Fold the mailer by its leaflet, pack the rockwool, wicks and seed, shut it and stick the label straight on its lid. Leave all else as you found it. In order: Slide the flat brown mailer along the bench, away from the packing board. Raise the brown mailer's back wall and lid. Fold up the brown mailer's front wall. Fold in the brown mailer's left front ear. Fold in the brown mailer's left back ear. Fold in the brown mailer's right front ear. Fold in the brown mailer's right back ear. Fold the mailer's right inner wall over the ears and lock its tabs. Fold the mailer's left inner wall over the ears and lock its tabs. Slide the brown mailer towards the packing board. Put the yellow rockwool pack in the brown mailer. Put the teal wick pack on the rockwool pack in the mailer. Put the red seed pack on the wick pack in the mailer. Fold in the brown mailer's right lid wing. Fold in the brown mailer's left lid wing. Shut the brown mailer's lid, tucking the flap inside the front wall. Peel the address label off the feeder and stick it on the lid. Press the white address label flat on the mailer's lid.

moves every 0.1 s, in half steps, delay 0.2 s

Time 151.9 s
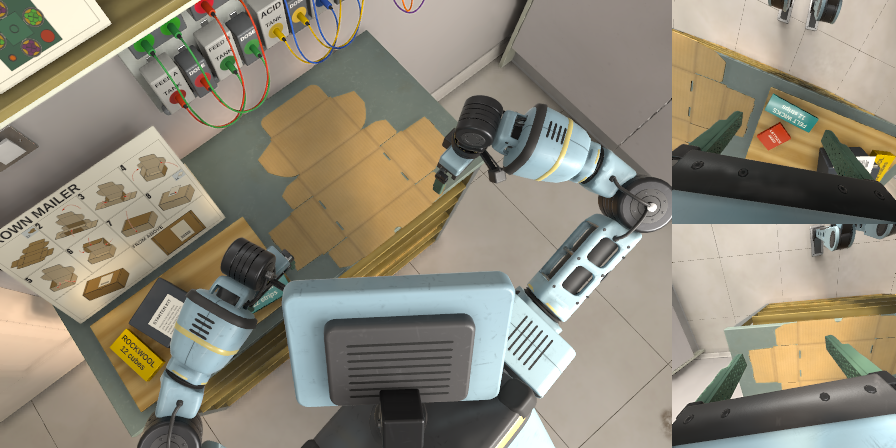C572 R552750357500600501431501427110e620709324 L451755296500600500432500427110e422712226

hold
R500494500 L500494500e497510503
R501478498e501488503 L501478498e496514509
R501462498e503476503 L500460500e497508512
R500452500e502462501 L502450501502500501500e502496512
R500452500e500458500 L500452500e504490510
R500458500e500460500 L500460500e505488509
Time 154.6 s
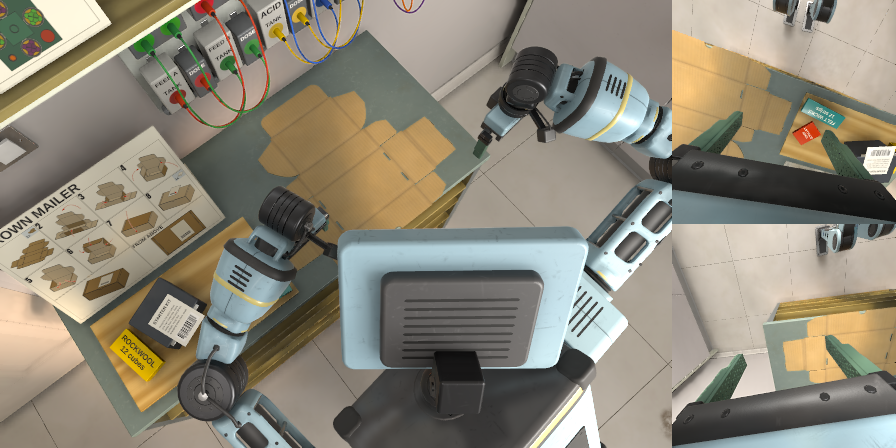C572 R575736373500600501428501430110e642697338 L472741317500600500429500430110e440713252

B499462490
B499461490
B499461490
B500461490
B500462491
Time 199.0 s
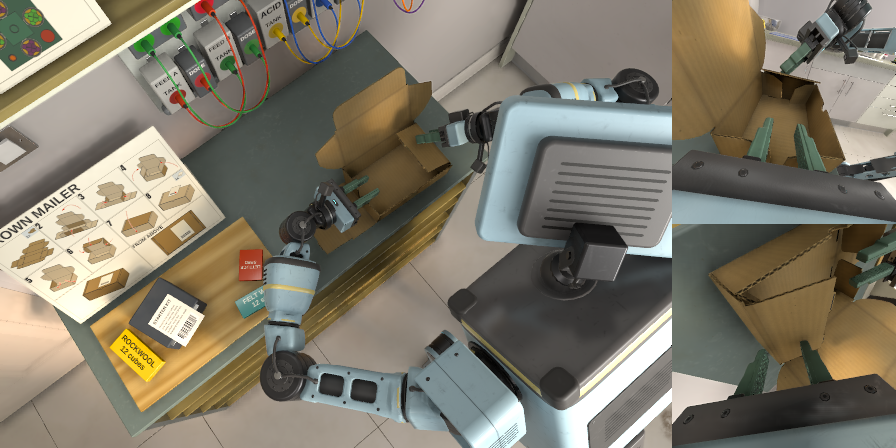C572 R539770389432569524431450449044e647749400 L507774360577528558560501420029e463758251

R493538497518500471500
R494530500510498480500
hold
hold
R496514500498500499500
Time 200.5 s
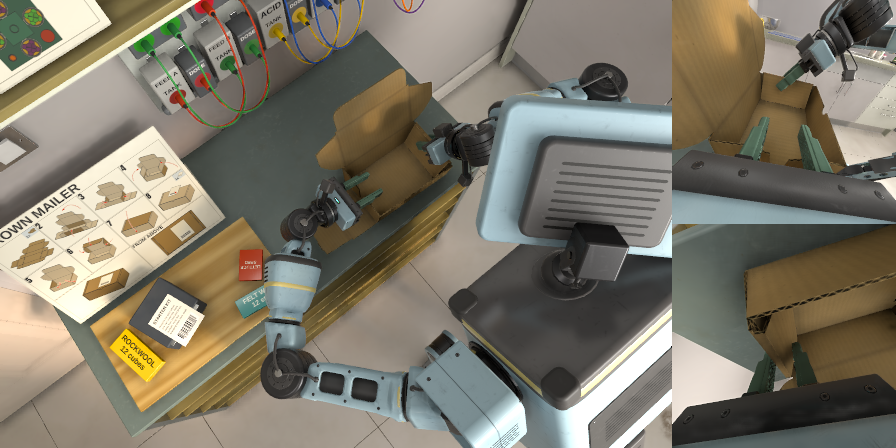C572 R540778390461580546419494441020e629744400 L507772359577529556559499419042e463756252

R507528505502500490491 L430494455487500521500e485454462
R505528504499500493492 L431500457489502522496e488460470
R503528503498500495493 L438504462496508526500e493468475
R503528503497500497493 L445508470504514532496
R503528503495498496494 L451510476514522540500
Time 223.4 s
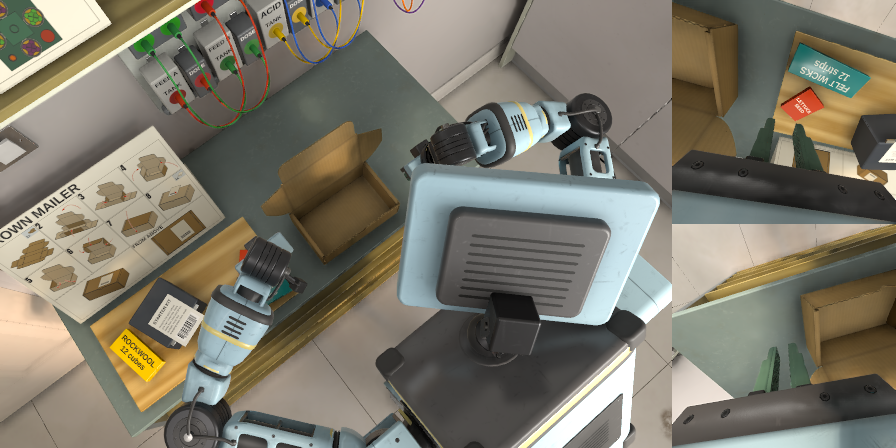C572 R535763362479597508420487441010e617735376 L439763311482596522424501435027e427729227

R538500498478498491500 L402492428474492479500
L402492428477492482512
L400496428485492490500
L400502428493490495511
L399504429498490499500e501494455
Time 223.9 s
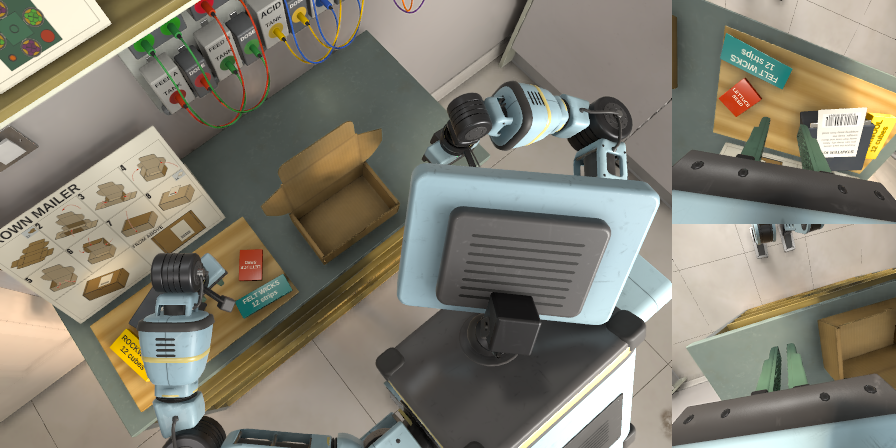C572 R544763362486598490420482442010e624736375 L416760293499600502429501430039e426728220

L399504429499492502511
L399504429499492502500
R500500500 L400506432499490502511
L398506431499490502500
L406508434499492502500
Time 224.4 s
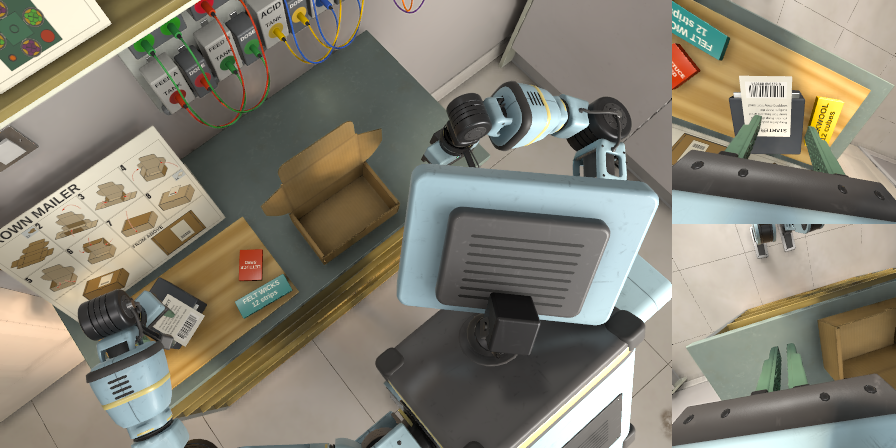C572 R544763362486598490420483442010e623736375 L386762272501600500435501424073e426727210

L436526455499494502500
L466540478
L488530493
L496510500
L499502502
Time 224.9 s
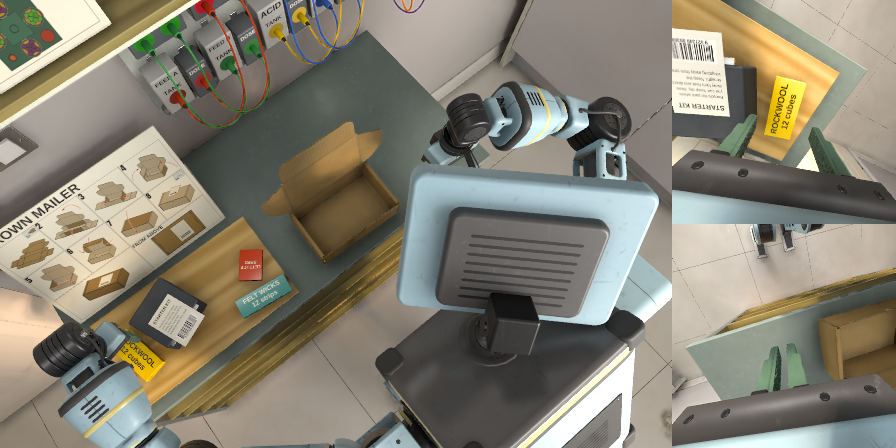C572 R544763362486598490420483442010e623736375 L371768261500600500439500421073e426728210

hold
hold
hold
R503500499 L502498501
L503498499
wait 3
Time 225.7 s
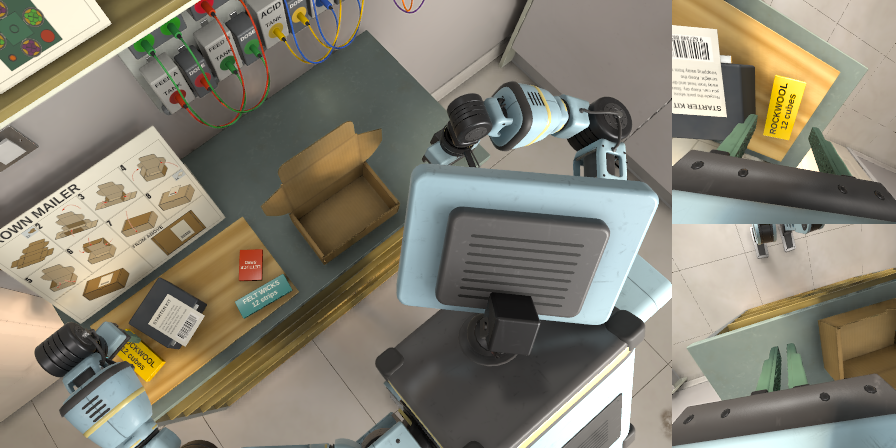C572 R544763361486598490420483442010e624736375 L371768261500600500439500421073e426728210

L508518490507500494500
L516540481513502488500
L512562486512502492500
L509574499
L506570507
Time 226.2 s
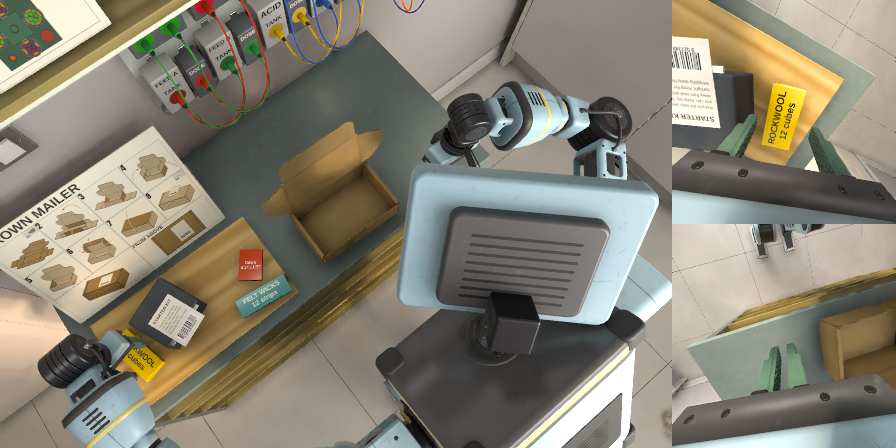C572 R544763361486598490420483442010e624736375 L373775258505600506438508422073e427732204

L501552503
L500526500
hold
L500500500
hold
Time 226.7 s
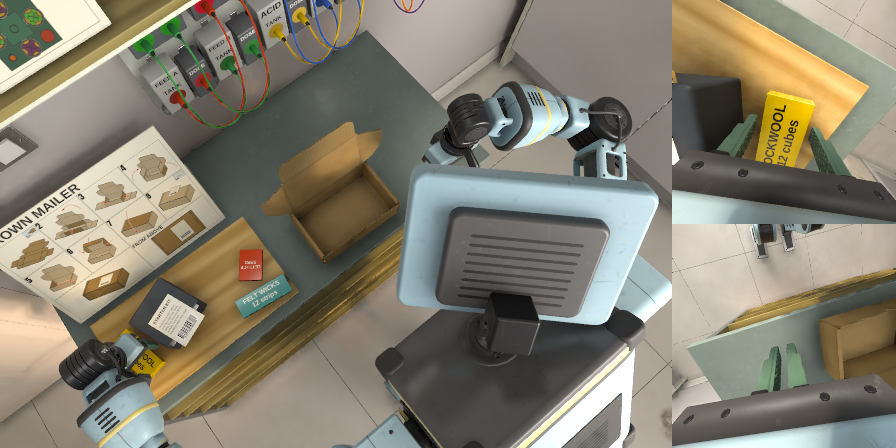C572 R544763361486598490420483442010e624736375 L374787259505600507438508422073e427736203

L500500500500500500485
hold
L501500503500500500483
hold
hold
hold
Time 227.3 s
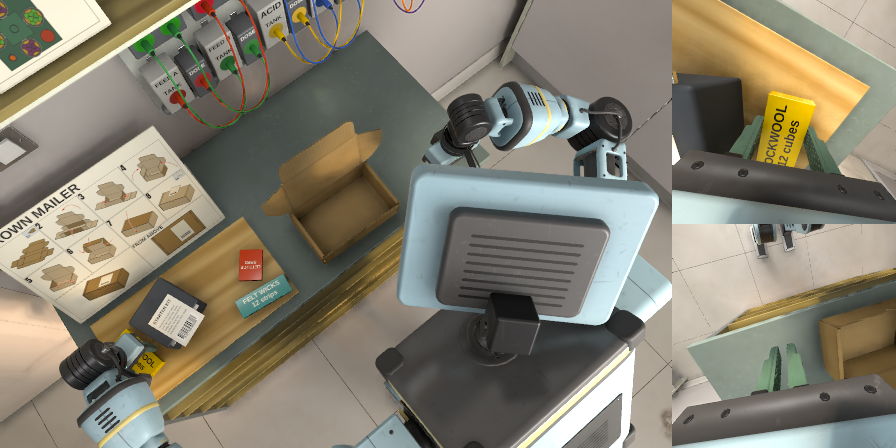C572 R544763361486598490420483442010e624736375 L374787260505600507438508422055e427736203

L500494500
L500468500
L500438500
L500410500
L504398501e497458514
L518406514498494499500
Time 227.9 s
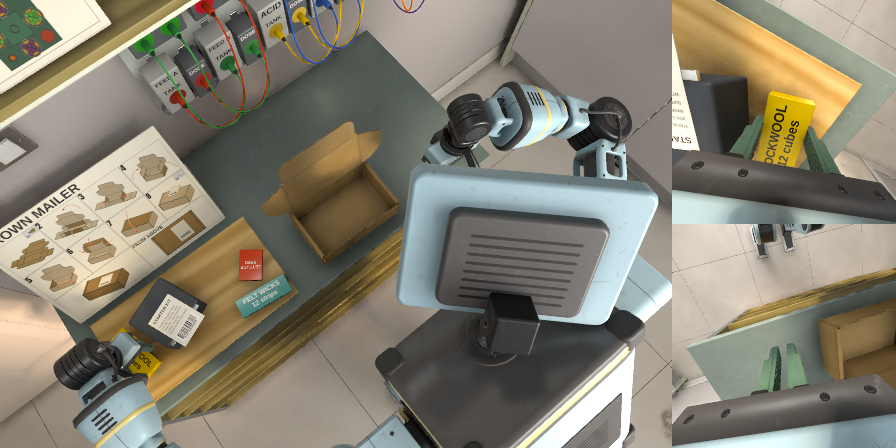C572 R544763361486598490420483442010e624736375 L374778260505600507438508422054e427732204

L538428528498488499500
L569464549498480499500
L592490567498472499500
L605502576498466499500
L609504578498466499500
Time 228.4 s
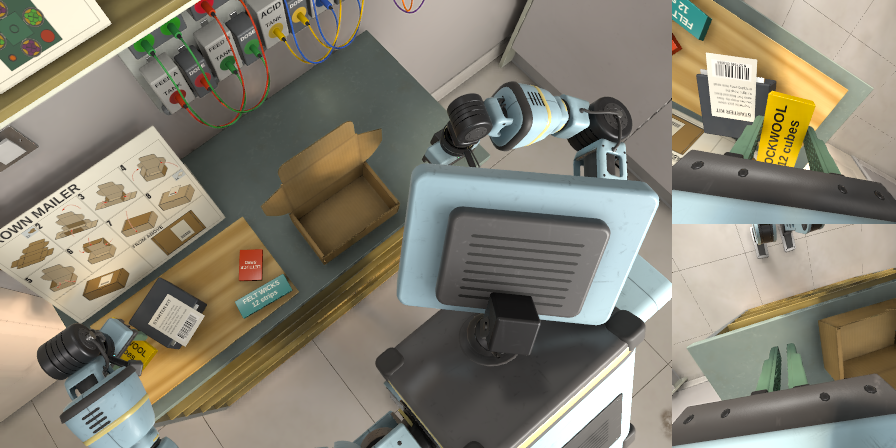C572 R544763361486598490420483442010e624736375 L383760266504600506445508417054e427727205

L607504577498466499500
L609506578499464497500e497494540
Re502492501 L609504578499464497500e501496552
L607502577498464499500e500500565
L607504577498464499500e503496572
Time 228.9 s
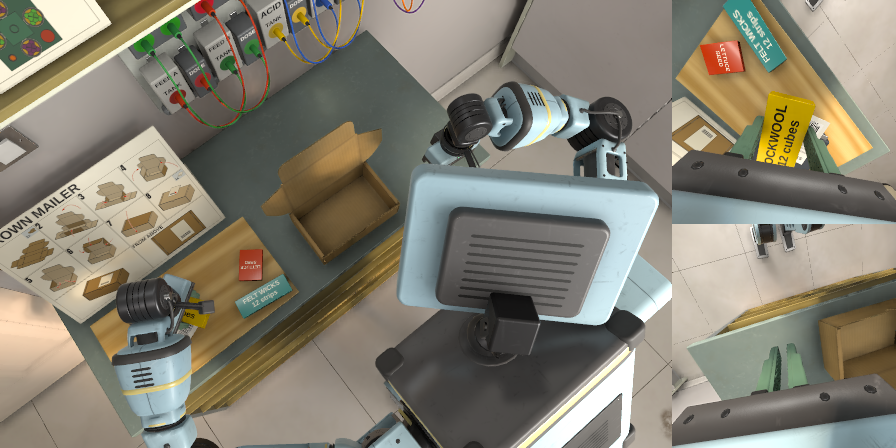C572 R544763361486598490420483442010e624736375 L411760286502600505474505404054e426727212

L605506576498464499500e507496578
L605502576498464499500e512494582
L605502576498464499500e519494592
L605502576498464499500e527494595
L605504576498464499500e534492598
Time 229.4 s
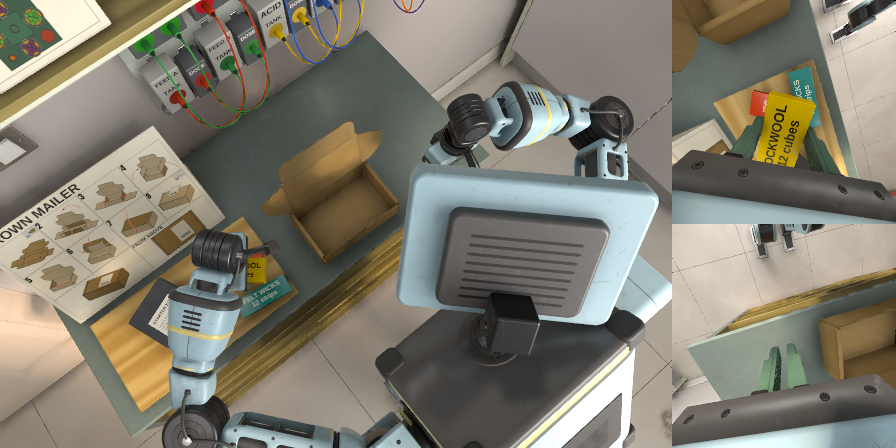C572 R544763361486598490420483442010e624735375 L439761307501600503507503400054e428726232

L605504576498466499500e543488597
L606504575498466499500
R500498500500500500500 L605500576500466500500
L604508574498466499500
L598512572500470500500
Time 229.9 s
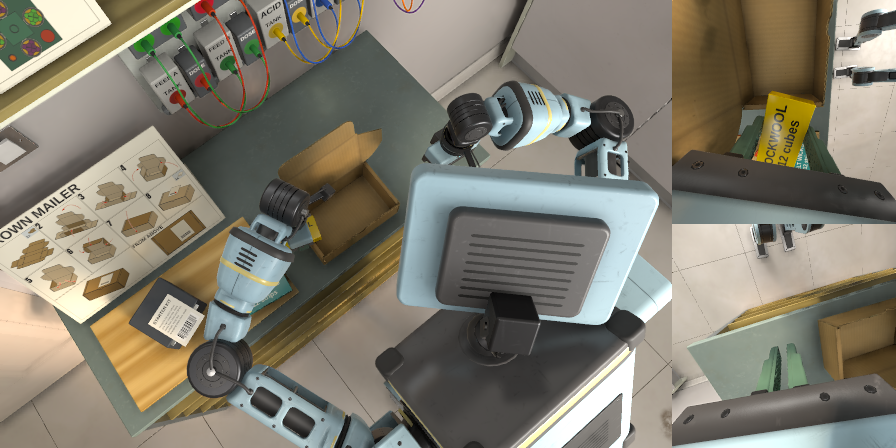C572 R544763361486598490420483442010e624735375 L471762330500600501542501409054e442724263

L589526563500478500500
L562552544500488500500
L532576523
L510586508
L501582503
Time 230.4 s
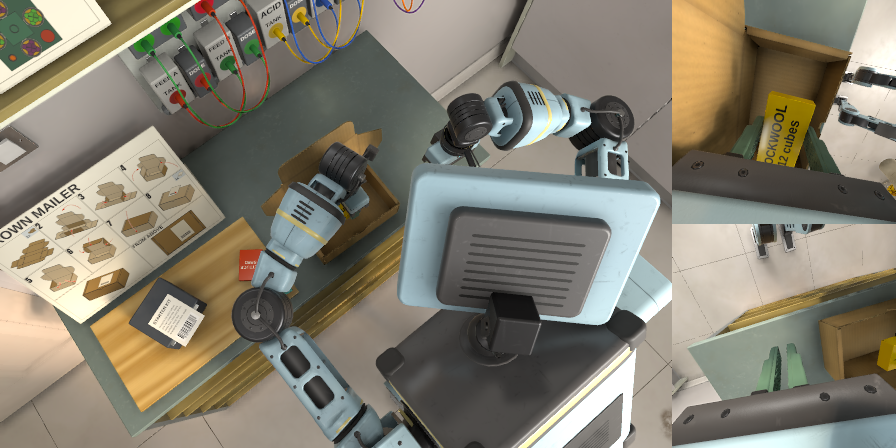C572 R544763361486599490420483443010e624735375 L493771346500600499559500419054e456728279

L500564500
L498544499
L498520499
L500506500
hold
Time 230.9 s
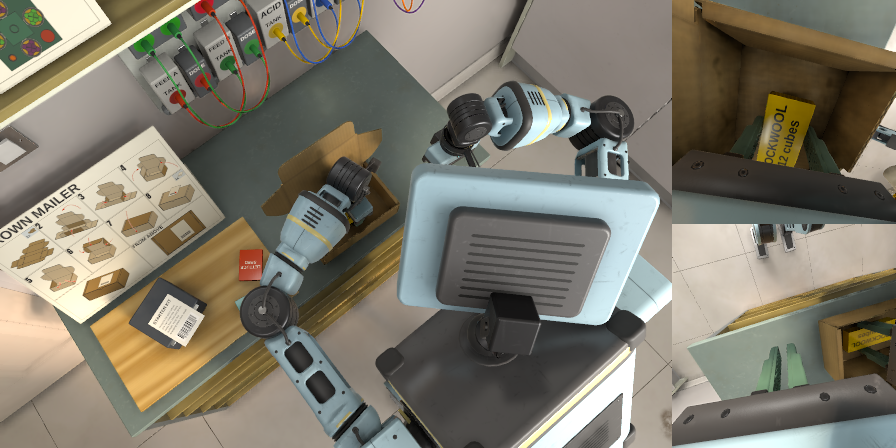C572 R544763361486599490420483443010e624735375 L493788346500600500559500419055e456736279

L500502500
L500502500500500500519
hold
hold
hold
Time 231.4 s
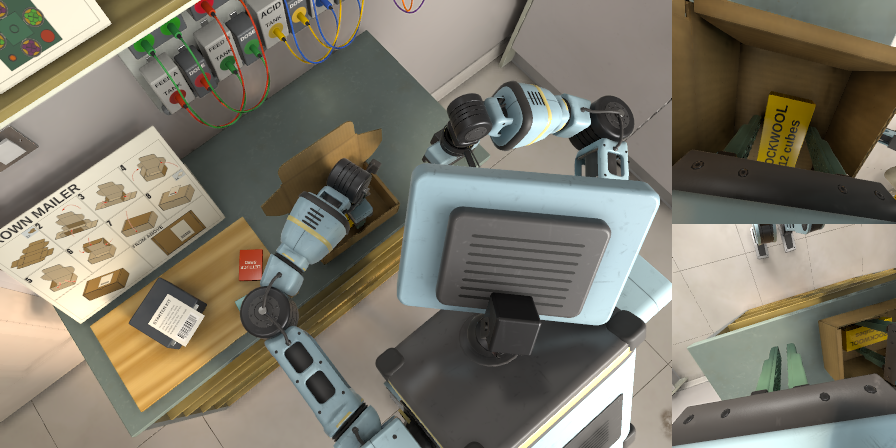C572 R544763361486599490420483443010e624735375 L493788346500600500559500419073e456736279

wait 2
L500494500
L500470500
L500442500
L500416500
L495406496
L478418478
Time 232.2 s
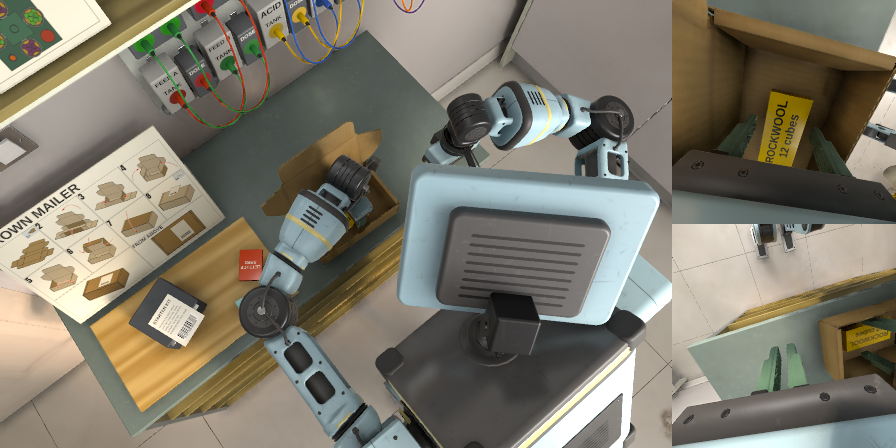C572 R544763361486599490420483443010e624735375 L493782346500600500559500419073e455733279

L458444460500502500497
L433470437
L417490422498504499500
L411500415498504499500
L411502415498504499500e438502406
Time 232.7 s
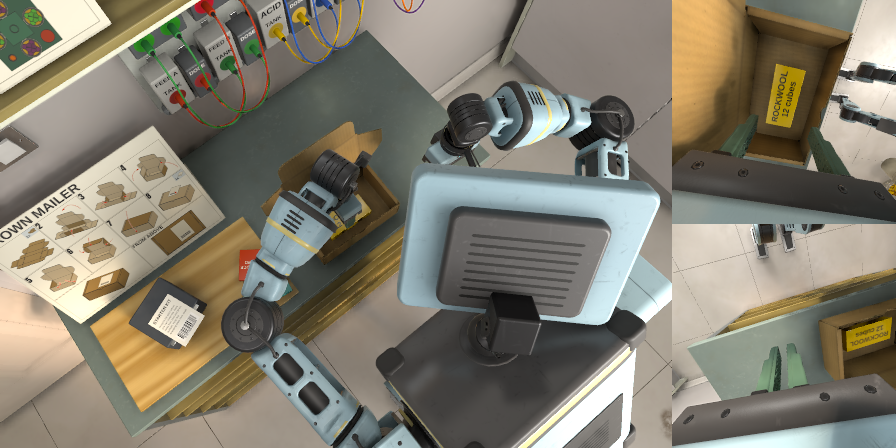C572 R544763361486598490420483443010e624735375 L482764336500600501558501418070e444725267

L409502414500504500500
L409500414500504500497
L409500414497504501500
L411500415497504501500
L411502415500504500500
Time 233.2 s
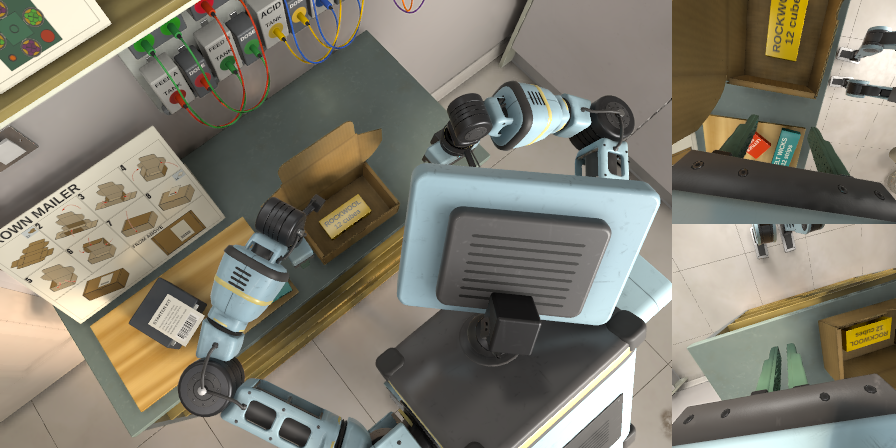C572 R544763361486598490420483443010e624735375 L458764313500600500554500416067e430726240

L414504418500504500500
L435516437
L463526464
L486520488497502501500
hold
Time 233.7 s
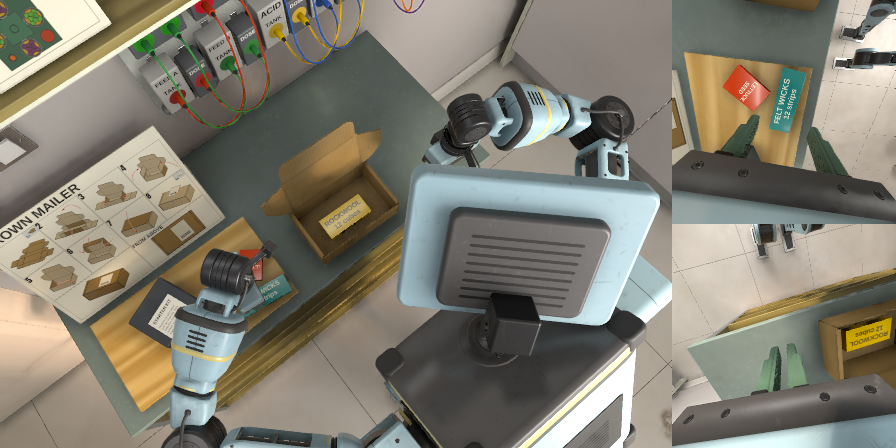C572 R544763361486599490420483442010e624735375 L438766293500600500552500415067e426730218

L500500500500500500500
hold
hold
L494524498500500500497e499504491
L491548494e500512489
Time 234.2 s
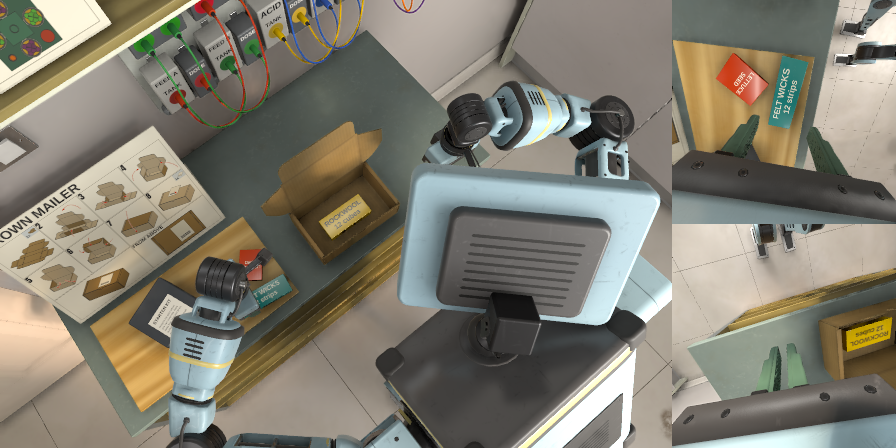C572 R544763361486599490420483443010e624735375 L437768292500600500551500414067e426730217

L491566494e500522485
L496572499e500524489
L500566500
L502546501
L500524500
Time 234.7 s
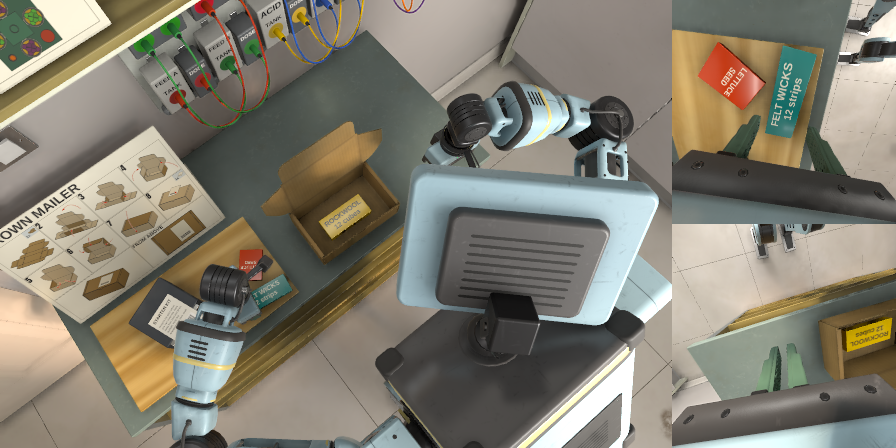C572 R544763361486599490420483442010e624735375 L435783291500600500551500414064e426735215

hold
hold
hold
L499500502500500500483
L499500502500500500475
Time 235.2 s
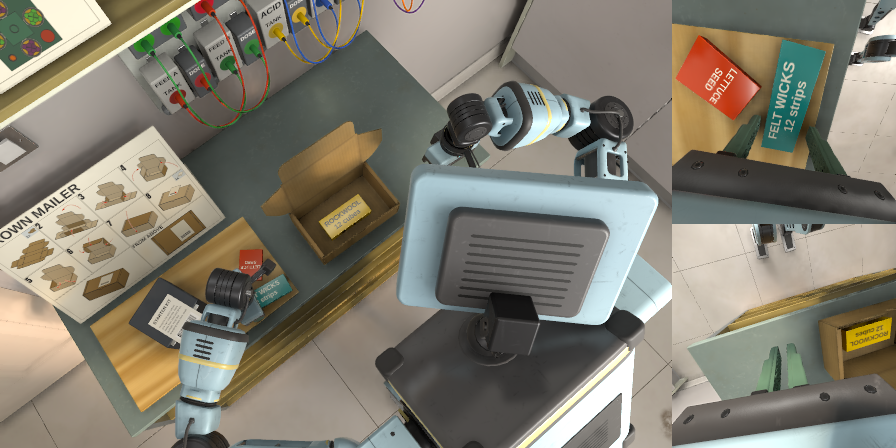C572 R544763361486599490420483443010e624735375 L435787291500600500551500414064e426736215

L499500502
hold
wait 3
L500494500
L500470500
L502442501
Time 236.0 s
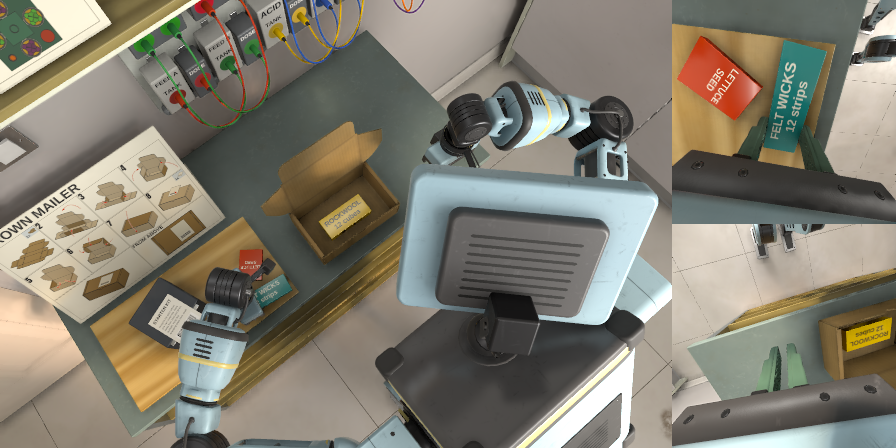C572 R544763361486599490420483443010e624735375 L435787291500600500551500414044e426736215

L505420504
L511412511500498500500
L527426528
L547448549500498500500
L566474567498496499500e510478582
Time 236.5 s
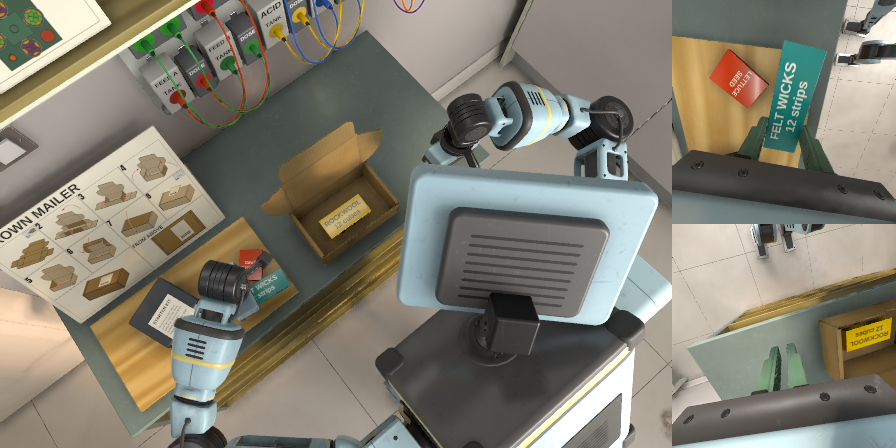C572 R544763361486599490420483443010e624735375 L437769293500600500552500415044e426730220

L579488581500494500500
L586496586
L590498588500496500500
L587496589500494500500
L589496589502494501500
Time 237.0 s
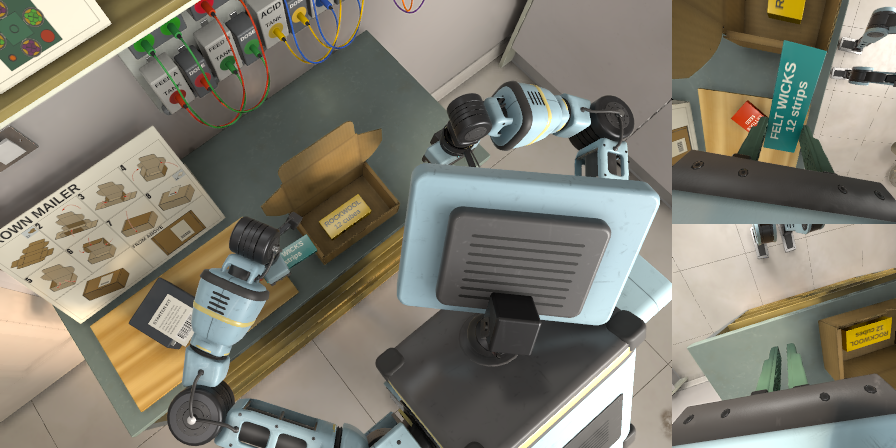C572 R544763361486599490420483443010e624735375 L456764313500600499555500416044e432726246

L588500587503496499500
L585508584501496498500e560490587
L567532563
L546556540502498501500
L521574517
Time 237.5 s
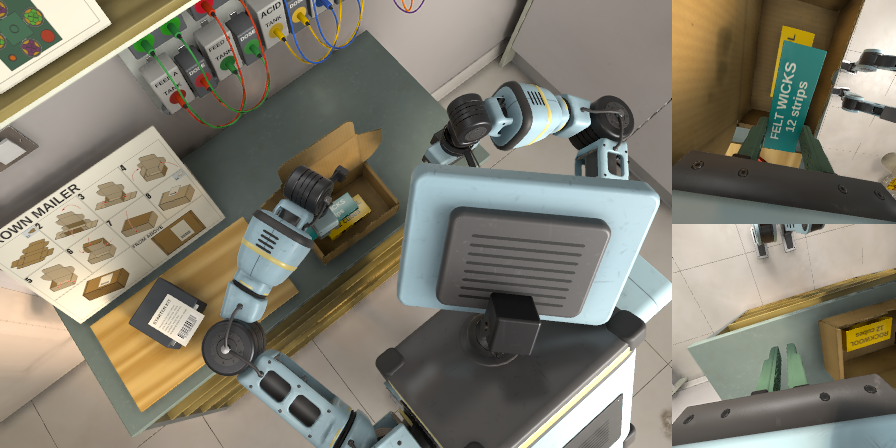C572 R544763361486599490420483442010e624735375 L479765336500600499559499419044e446724270

L505574504
R500500500 L499560497
L501542498
L500522500
hold
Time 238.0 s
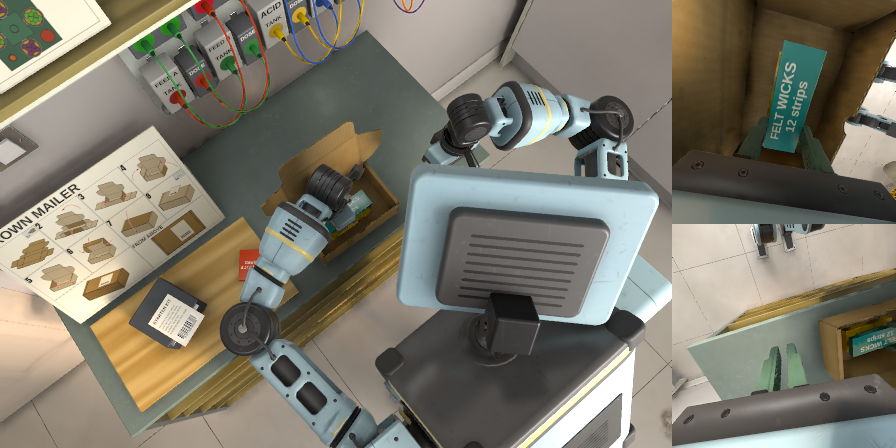C572 R544763361486599490420483443010e624735375 L484782339500600500559500419044e448733272

hold
hold
L500500500500500500519
hold
hold
hold
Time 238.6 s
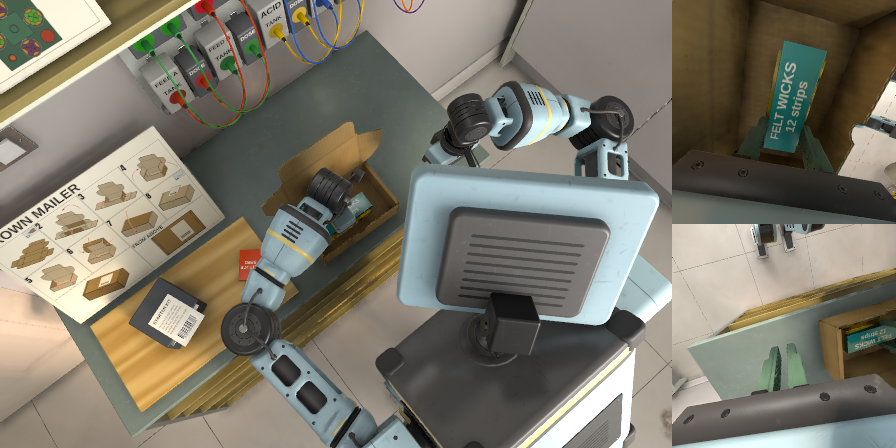C572 R544763361486599490420483443010e624735375 L484783339500600500559500419056e448734272

hold
hold
L500484500
L500458500
L496434499
L494418493500498500500
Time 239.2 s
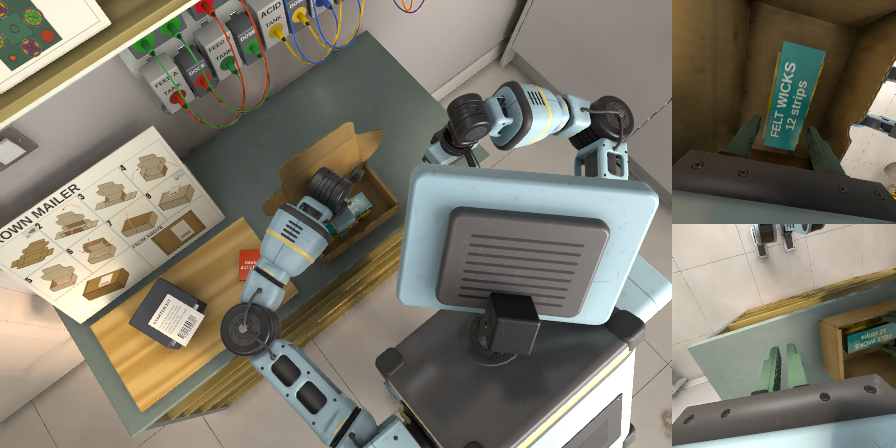C572 R544763361486599490420483443010e624735375 L484779339500600500559500419063e448732272

L476424480500490500500
L451450461500478500500
L427478445498468499500
L416494436498462499500
L409500438500456500503
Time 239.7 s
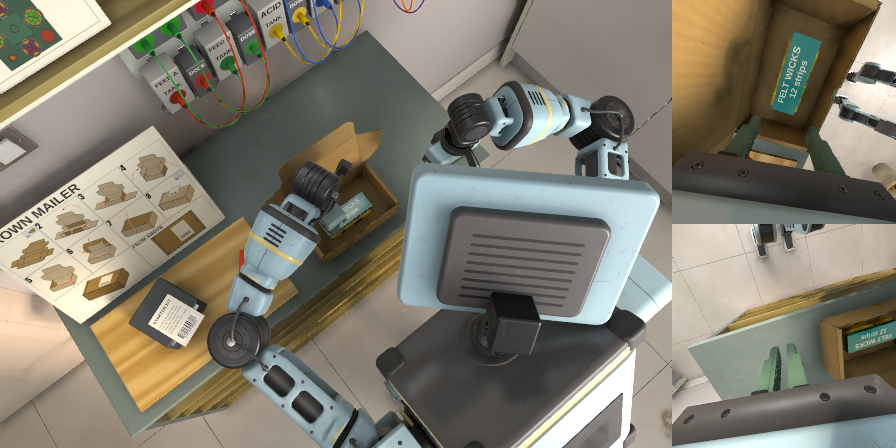C572 R544763361486598490420483443010e624735375 L474764332500600500570500429063e442724264

L408500446500452500500
L408500455500448500505
L408500465500446500500
L406502471498444499505e483496452
L406504476498442499500
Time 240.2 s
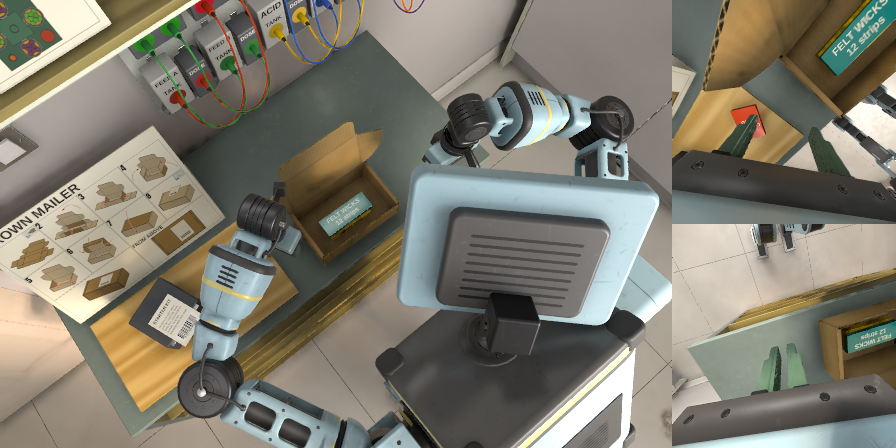C572 R544763361486598490420483443010e624735375 L452764319500600500593500463071e433726248

L423510482499452502500
L454522490499470502500
L478524496500486500500
hold
hold
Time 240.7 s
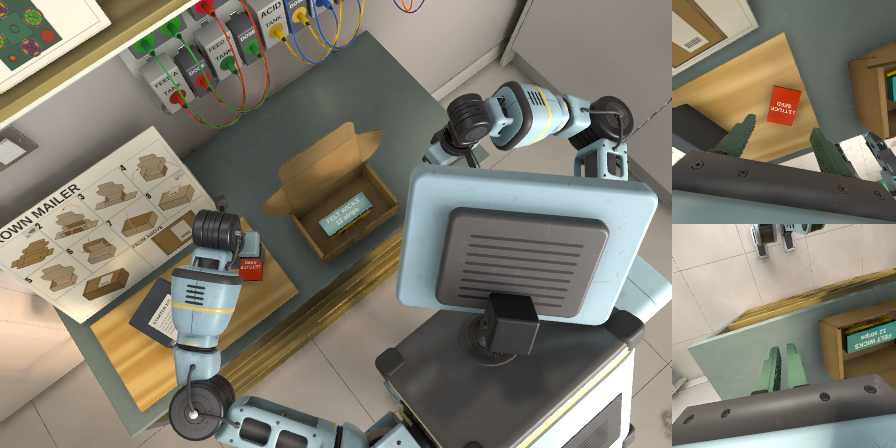C572 R544763361486599490420483443010e624735375 L433767314500600500600500503076e429726239

hold
hold
L502528501
L503556499
L503570499
L502566501
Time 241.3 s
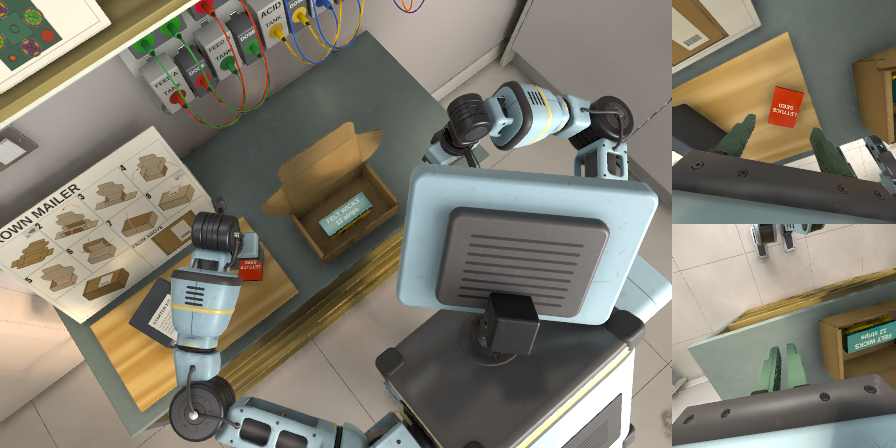C572 R544763361486599490420483443010e624735375 L433772314500600500600500503076e429730238

L500558500
L501546498
L500526500
hold
hold
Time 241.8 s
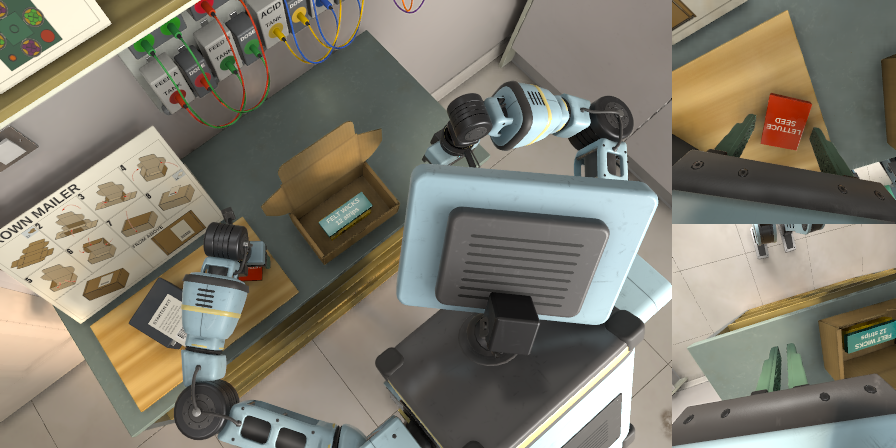C572 R544763361486599490420483442010e624735375 L433787313500600500600500503076e429736237

hold
L500500500500500500473
hold
hold
hold
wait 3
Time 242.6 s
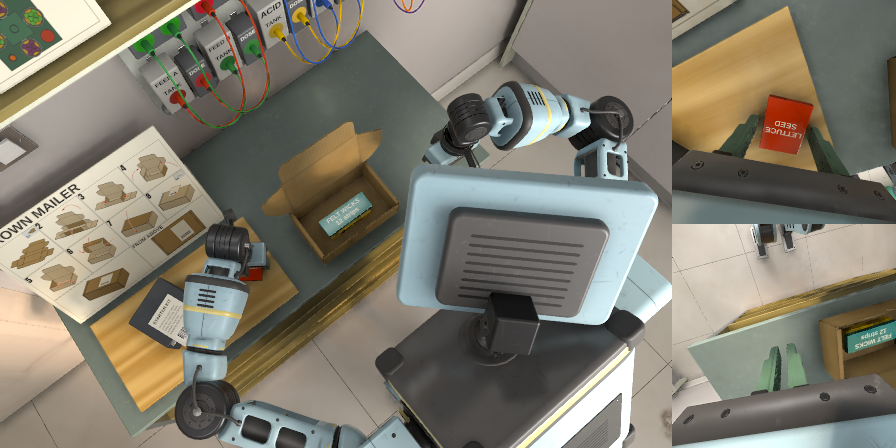C572 R544763361486599490420483443010e624735375 L433787314500600500600500503056e429736237

hold
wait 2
L500484500
L500456500
L502432501
L506418500500504500500e501458507
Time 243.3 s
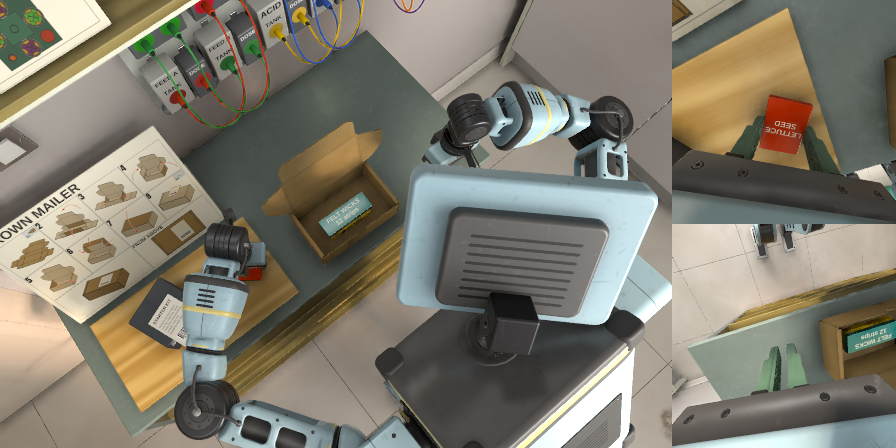C572 R544763361486599490420483443010e624735375 L433783314500600500600500503054e429734237

L519420506500512500500
L539436509500524500500
L562458516500538500500
L582478522500550500500
L594492529500556500500
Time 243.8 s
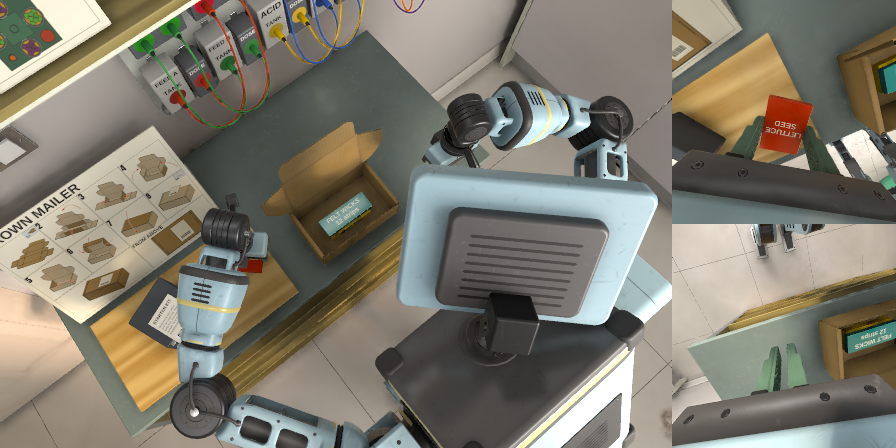C572 R544763361486599490420483443010e624735375 L441765316500600500599500486054e430726241

L597496537500556500500
L598496546500554500500
L597496554500550500500
L596496562500546500500
L595496570500542500500e558486581
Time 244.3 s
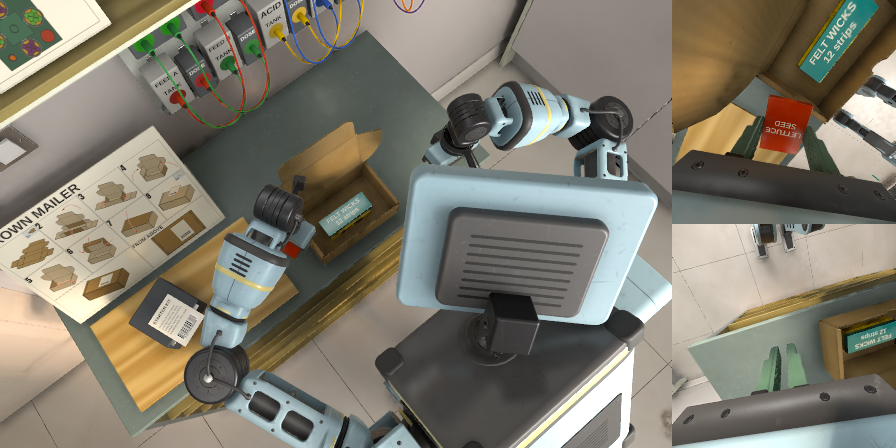C572 R544763361486599490420483443010e624735375 L467763326500600500580500440054e437725257

L590506571500534500500
L579524562500526500500
L556546542500516500500
L530560523
L510560508503500499500
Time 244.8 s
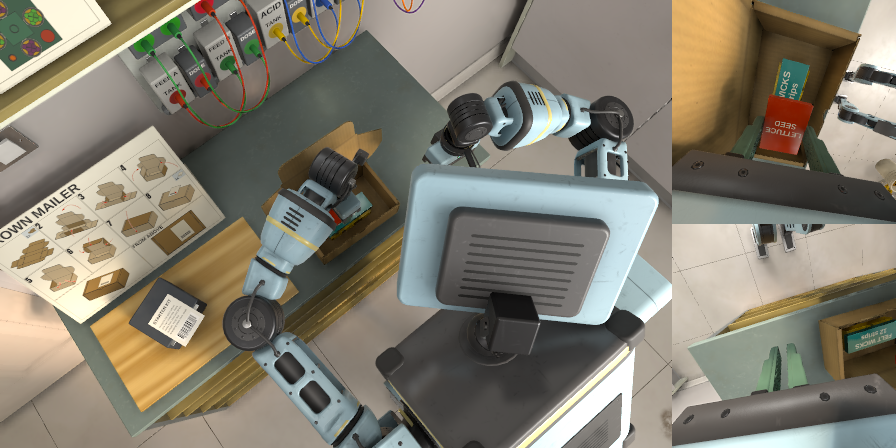C572 R544763362486599490420483443010e624735375 L489768343499600499559499419054e453725277

L501550503
L500530500
L500514500
hold
hold
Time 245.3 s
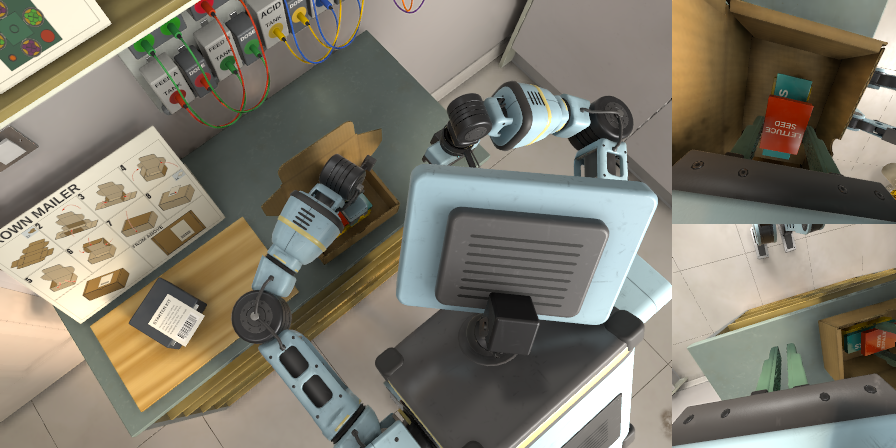C572 R544763361486599490420483442010e624735375 L490779344500600500559500419054e453731277

hold
hold
L500500500500500500520
hold
hold
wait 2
